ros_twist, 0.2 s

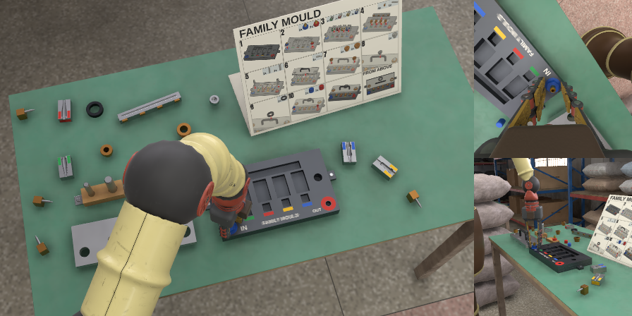R 275 -389 55, -1 -1 -100, -55 83 0, 34. Base. Camera -99 -149 1433, 33 -23 -91, -56 -83 1

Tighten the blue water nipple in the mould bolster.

twist: {linear: {x: 0.001, y: 0.000, z: 0.000}, angular: {x: 0.04, y: -0.02, z: 2.17}}
gripper: {position: 0.034}
cmd_vel: {linear: {x: 0.000, y: 0.000}, angular: {z: 0.00}}
